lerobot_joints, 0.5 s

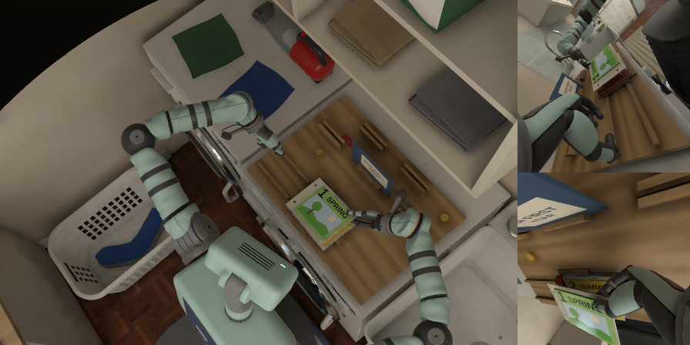R joints 91 42 -72 84 -69 78 -96, 478 70 938, -53 85 -6, 4 -5 -100, 0, tips 13 32 104, 17 45 105, 2 44 105. L joints 46 111 -38 111 158 -67 -45, 427 370 945, 0 0 -100, -33 94 0, 17, tips 14 -19 91, 14 -61 92, 6 -36 62. Torso joints 167. Base. Camera 144 -268 2485, 13 36 -92, 78 -61 -13
{"right_j1.pos": 90.5, "right_j2.pos": 42.3, "right_j3.pos": -72.2, "right_j4.pos": 84.1, "right_j5.pos": -68.5, "right_j6.pos": 77.8, "right_j7.pos": -96.1, "right_grip.pos": 0, "right_thumb_x.pos": 12.8, "right_thumb_y.pos": 32.4, "right_thumb_z.pos": 104.4, "right_index_x.pos": 17.5, "right_index_y.pos": 45.5, "right_index_z.pos": 105.2, "right_middle_x.pos": 1.8, "right_middle_y.pos": 44.4, "right_middle_z.pos": 105.2, "left_j1.pos": 45.6, "left_j2.pos": 111.5, "left_j3.pos": -37.9, "left_j4.pos": 111.5, "left_j5.pos": 157.9, "left_j6.pos": -67.3, "left_j7.pos": -44.5, "left_grip.pos": 21, "left_thumb_x.pos": 13.8, "left_thumb_y.pos": -18.6, "left_thumb_z.pos": 90.8, "left_index_x.pos": 13.8, "left_index_y.pos": -60.5, "left_index_z.pos": 91.6, "left_middle_x.pos": 5.6, "left_middle_y.pos": -36.4, "left_middle_z.pos": 62.4, "t1.pos": 167.1, "forward.pos": 0.0, "left.pos": 0.0, "turn_left.pos": 0.0}

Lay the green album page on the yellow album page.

{"right_j1.pos": 91.1, "right_j2.pos": 41.8, "right_j3.pos": -73.4, "right_j4.pos": 83.6, "right_j5.pos": -69.5, "right_j6.pos": 78.1, "right_j7.pos": -95.5, "right_grip.pos": 0, "right_thumb_x.pos": 15.9, "right_thumb_y.pos": 60.5, "right_thumb_z.pos": 89.3, "right_index_x.pos": 16.3, "right_index_y.pos": 28.0, "right_index_z.pos": 96.4, "right_middle_x.pos": 3.5, "right_middle_y.pos": 36.3, "right_middle_z.pos": 101.1, "left_j1.pos": 45.6, "left_j2.pos": 111.5, "left_j3.pos": -37.9, "left_j4.pos": 111.5, "left_j5.pos": 157.9, "left_j6.pos": -67.2, "left_j7.pos": -44.5, "left_grip.pos": 21, "left_thumb_x.pos": 13.8, "left_thumb_y.pos": -18.2, "left_thumb_z.pos": 90.8, "left_index_x.pos": 13.7, "left_index_y.pos": -60.8, "left_index_z.pos": 91.5, "left_middle_x.pos": 5.6, "left_middle_y.pos": -36.4, "left_middle_z.pos": 61.9, "t1.pos": 167.1, "forward.pos": 0.0, "left.pos": 0.1, "turn_left.pos": 0.0}
